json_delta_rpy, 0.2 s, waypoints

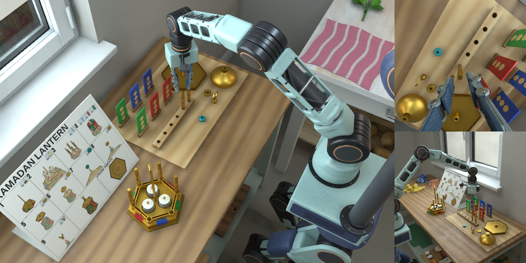R 598 -72 162, 0 0 -100, 65 76 0, 29. Base. Camera 70 757 1242, 29 -51 -81, -87 -50 1

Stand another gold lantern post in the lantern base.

{"arm": {"position": {"x": 0.0, "y": 0.0, "z": -19.0}, "rotation": {"roll": -0.1, "pitch": 0.0, "yaw": 0.0}}}
